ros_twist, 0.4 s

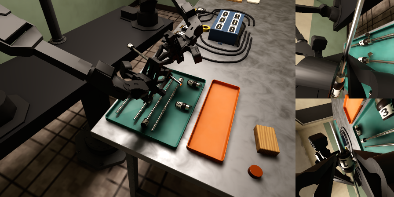R 508 -48 149, 15 95 -27, -9 -26 -96, 35. L 437 -17 149, -35 -82 -45, 15 43 -89, 9. Camera 754 -538 587, -39 58 -72, 82 57 2

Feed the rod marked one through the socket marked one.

right_twist: {linear: {x: -0.011, y: -0.007, z: 0.003}, angular: {x: 0.00, y: 0.00, z: 0.01}}
right_gripper: {position: 0.035}
left_twist: {linear: {x: 0.007, y: 0.002, z: -0.015}, angular: {x: 0.03, y: 0.01, z: 0.08}}
left_gripper: {position: 0.000}
